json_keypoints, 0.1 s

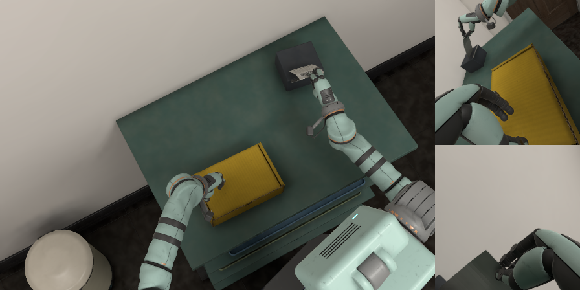R 497 -449 940, 78 -38 -50, 45 -23 86, 0, tips 13 34 103, 17 41 105, 2 41 104. L 458 -9 891, -3 10 -99, -14 99 10, 36, tips 13 -15 105, 18 -63 105, 3 -63 105. Base. Camera 55 253 2469, 29 -22 -93, -70 -72 -5
{"right": {"points": [403.6, -403.0, 1000.5, 492.2, -446.6, 931.5, 501.1, -451.2, 948.8], "thumb": [12.6, 34.3, 103.2], "index": [17.5, 41.0, 104.5], "middle": [1.6, 41.2, 104.1]}, "left": {"points": [461.2, -20.9, 1010.3, 454.2, 18.3, 893.7, 461.9, -36.4, 888.1], "thumb": [13.0, -15.2, 104.8], "index": [17.8, -63.4, 105.2], "middle": [3.5, -63.2, 105.3]}, "base": [0.0, 0.0, 0.000]}

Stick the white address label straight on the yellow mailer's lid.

{"right": {"points": [394.4, -366.3, 1018.0, 483.4, -409.3, 949.2, 492.5, -413.7, 966.8], "thumb": [16.9, 62.2, 86.7], "index": [15.1, 20.9, 93.5], "middle": [4.8, 31.5, 98.3]}, "left": {"points": [482.1, 1.9, 1013.1, 479.8, 35.9, 894.8, 482.5, -19.2, 891.8], "thumb": [13.0, -15.3, 104.8], "index": [17.8, -63.7, 104.9], "middle": [3.5, -63.0, 105.8]}, "base": [0.0, -0.3, 0.000]}
